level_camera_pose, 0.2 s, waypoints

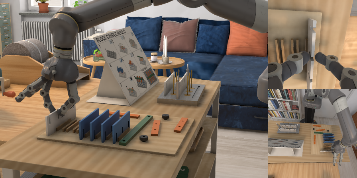R -250 406 1291, -15 99 5, -94 -16 30, 10, tips 0 -18 176, 30 125 157, 0 15 178, -30 125 157. Camera 1264, 0 26 97, 100 1 0
R438601573485599505406484530010t500500500i500500500m500500500r500500500

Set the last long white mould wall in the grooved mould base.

R438601573485599505406484530001t500504500m500495500r500499500
